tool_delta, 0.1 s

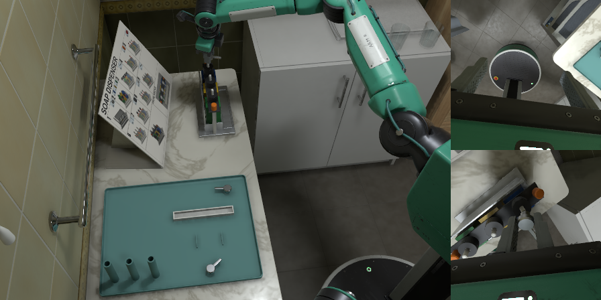R -54 965 1128, -1 97 22, 30 -21 93, 24. L 141 814 174, 0 100 0, -57 0 83, 110. Base. Camera 1175, 0 79 61, 100 0 0

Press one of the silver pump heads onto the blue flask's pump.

R503502503509486496490 L500500500500500500500
